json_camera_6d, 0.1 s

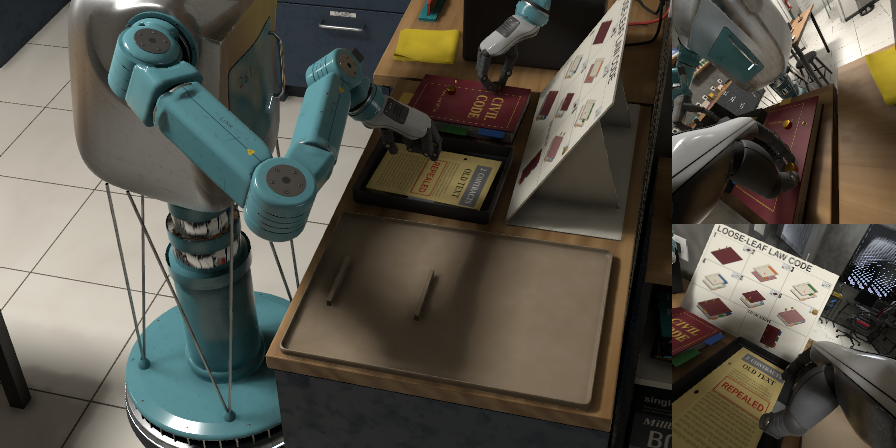R 132 -123 1794, 17 54 83, 93 18 -31, 37, tips 15 11 124, 15 82 126, 6 43 74. L 315 -279 2061, 5 78 62, 89 -31 32, 10, tips 16 -35 124, 23 -60 125, 6 -59 125. Base. Camera 1143, -5 -78 -63
{"right": {"position": [0.132, -0.123, 1.794], "rotation": [0.317, -0.825, 0.468, 0.933, 0.182, -0.311], "gripper": 0.037, "thumb": [0.015, 0.011, 0.124], "index": [0.015, 0.082, 0.126], "middle": [0.006, 0.043, 0.074]}, "left": {"position": [0.315, -0.279, 2.061], "rotation": [-0.444, -0.539, 0.715, 0.895, -0.312, 0.320], "gripper": 0.010, "thumb": [0.016, -0.035, 0.124], "index": [0.023, -0.060, 0.125], "middle": [0.006, -0.059, 0.125]}, "base": [0.000, 0.000, 0.000]}

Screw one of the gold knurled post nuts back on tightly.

{"right": {"position": [0.132, -0.123, 1.793], "rotation": [0.317, -0.825, 0.467, 0.933, 0.182, -0.310], "gripper": 0.037, "thumb": [0.016, 0.011, 0.124], "index": [0.015, 0.083, 0.126], "middle": [0.006, 0.044, 0.074]}, "left": {"position": [0.316, -0.280, 2.060], "rotation": [0.027, -0.634, 0.773, 0.998, -0.022, -0.053], "gripper": 0.000, "thumb": [0.016, -0.046, 0.120], "index": [0.023, -0.055, 0.123], "middle": [0.006, -0.053, 0.122]}, "base": [0.000, 0.000, 0.000]}
